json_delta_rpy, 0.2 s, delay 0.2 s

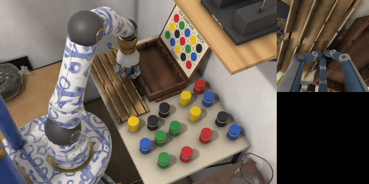R 450 126 907, 0 0 -100, 96 -30 0, 13, tips 0 -14 147, 13 7 147, -13 7 147. Base. Camera -131 -556 2054, 39 42 -82, 74 -67 1

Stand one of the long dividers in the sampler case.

{"arm": {"position": {"x": -0.2, "y": 0.0, "z": -0.9}, "rotation": {"roll": 0.0, "pitch": 0.2, "yaw": 0.0}, "grip": 0.00, "thumb": {"thumb_x": 0.0, "thumb_y": -1.3, "thumb_z": 0.2}, "index": {"index_x": -2.5, "index_y": -1.4, "index_z": 0.1}, "middle": {"middle_x": 0.6, "middle_y": -0.4, "middle_z": 0.1}}}
